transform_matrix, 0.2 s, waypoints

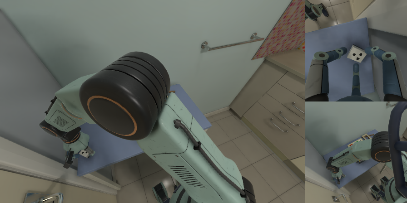R 355 393 46, 0 10 -99, 73 68 7, 52, tips 0 -34 146, 29 17 147, -30 17 146. Base. Camera 46 178 630, 60 -27 -76, -42 -91 0
matrix: -0.679 0.734 0.004 0.355 0.731 0.675 0.101 0.393 0.071 0.072 -0.995 0.046; gripper: 0.052; thumb: 0.000 -0.034 0.146; index: 0.029 0.017 0.147; middle: -0.030 0.017 0.146
base: 0.000 0.000 0.000

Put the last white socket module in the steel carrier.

matrix: -0.680 0.733 0.009 0.355 0.729 0.675 0.110 0.393 0.074 0.081 -0.994 0.036; thumb: 0.000 -0.034 0.147
